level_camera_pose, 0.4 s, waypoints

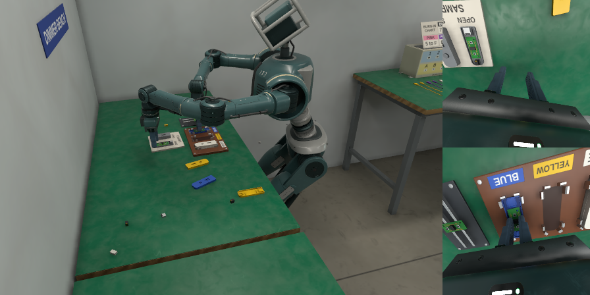R -124 726 1448, -1 100 0, 27 0 -96, 12. L -291 667 1212, 0 100 0, 5 0 -100, 43. Base. Camera 1560, -1 50 87, 100 2 0
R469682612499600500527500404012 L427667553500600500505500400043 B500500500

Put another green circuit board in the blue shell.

R469682612499600501527501404027
